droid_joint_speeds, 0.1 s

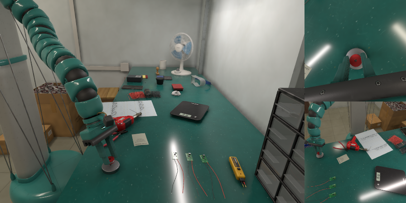R joints 2 16 24 5 -142 20 -20, 621 -601 44, 32 -18 -93, -49 -87 0, 27. Torso joints 795. Camera 761 -1099 446, -1 93 -37, 100 1 1

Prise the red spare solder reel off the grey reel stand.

[-0.20, -0.07, 0.15, 0.09, 0.18, 0.10, 0.20, 1.00, 0.000]
